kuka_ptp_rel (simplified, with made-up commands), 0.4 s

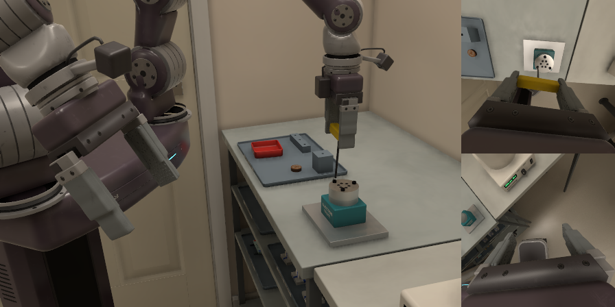R joints 27 -19 7 144 39 30 118, 322 -245 280, 47 11 -87, 8 -99 -8, 94. L joints 7 12 26 96 0 46 -157, 432 234 190, -1 0 -100, 50 -87 0, 75. Torso joints 697. Base. Camera 601 -594 503, -41 83 -38, 91 41 -7

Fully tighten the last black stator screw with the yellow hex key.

R: PTP_REL {A1 0.05, A2 -0.01, A3 0.02, A4 0.01, A5 0.05, A6 0.01, A7 -0.08}
L: PTP_REL {A1 0.25, A2 1.73, A3 -0.67, A4 -2.09, A5 -0.16, A6 0.62, A7 46.38}
L: GRIP(64.8)
